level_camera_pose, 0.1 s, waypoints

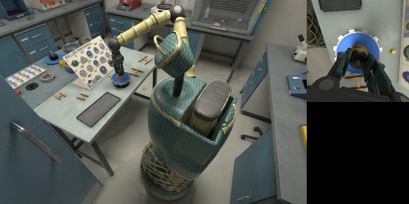R -264 715 985, 0 100 0, -62 0 78, 40. Base. Camera 837, 1 74 68, 100 -2 0
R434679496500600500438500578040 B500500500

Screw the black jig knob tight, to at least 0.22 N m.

R434679496499600500438499579028
